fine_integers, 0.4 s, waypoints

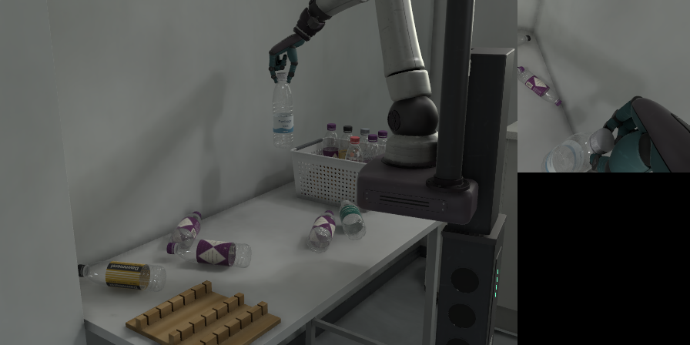R 521 -233 1190, 2 1 -100, 90 44 2, 9, tips 15 30 124, 15 64 125, 6 44 69, -10 41 61, -22 40 56. Base. Camera -303 1418 1453, 46 -84 -29, -88 -48 -2
52133,-23315,118985,16507,26577,234,946,1521,2953,12418,1548,6428,12520,624,4371,6882,-992,4090,6126,-2177,3965,5555,0,0,0

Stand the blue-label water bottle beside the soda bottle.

47747,-38931,121101,19722,24293,243,0,1612,3252,12361,1591,6026,12430,663,4363,6919,-999,4098,6189,-2149,3966,5549,2,-1,0
